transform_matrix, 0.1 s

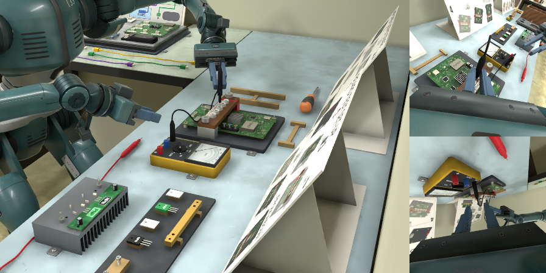R 435 2 912, 23 85 -48, -97 26 1, 28. L 458 239 919, 60 -62 -50, -72 -69 0, 11. Base. Camera 1192 -788 1413, -54 71 -46, 80 61 0
right matrix: -0.130 -0.965 0.227 0.435 -0.463 0.261 0.847 0.002 -0.877 0.005 -0.481 0.912; gripper: 0.028
left matrix: 0.347 -0.720 0.601 0.458 -0.362 -0.694 -0.622 0.239 0.865 -0.001 -0.501 0.919; gripper: 0.011
base: 0.000 0.000 0.000

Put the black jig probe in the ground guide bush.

left matrix: 0.346 -0.720 0.602 0.458 -0.362 -0.694 -0.622 0.238 0.866 -0.002 -0.501 0.914; gripper: 0.000
